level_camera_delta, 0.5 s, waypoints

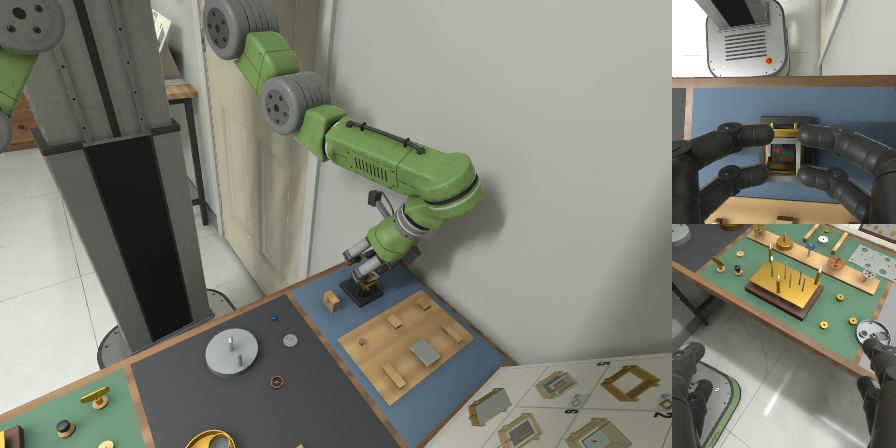R -560 388 187, 62 74 -27, -35 -5 -94, 126, tips 18 -74 147, 18 74 147, -18 74 147, -18 -74 147. L 113 468 474, -30 93 23, 80 11 59, 16, tips 18 17 129, 18 -15 129, -18 -19 131, -18 19 131. Base. Camera 527, 7 61 79, 99 -12 0

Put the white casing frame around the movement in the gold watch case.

R499500501 L496502503500502501501t500501500i500500500m500505498r500495498 B500500500
